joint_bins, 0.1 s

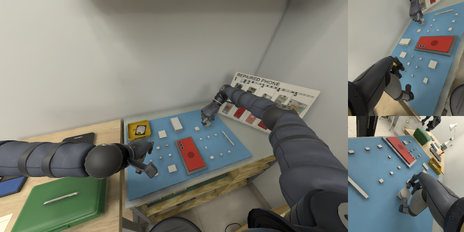R joints 77 43 -90 44 126 -90 -112, 573 -350 922, 0 2 -100, -33 94 2, 17, tips 17 25 106, 17 69 108, 6 44 67, -10 41 60, -22 41 54. L joints 86 36 -94 141 47 -79 78, 369 32 1014, 0 0 -100, -86 51 0, 28, tips 16 -17 107, 16 -77 107, 6 -43 74, -10 -40 66, -21 -39 60. Torso joints 741. Base. Camera 131 -20 1458, 71 -18 -68, -24 -97 0

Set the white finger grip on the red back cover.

129 129 128 129 128 127 129 34 128 128 128 128 128 128 128 128 128 128 128 128 128 128 128 128 128 128 128 128 128 128 74 128 128 128 128 128 128 128 128 128 128 128 128 128 128 128 128 128 128 128
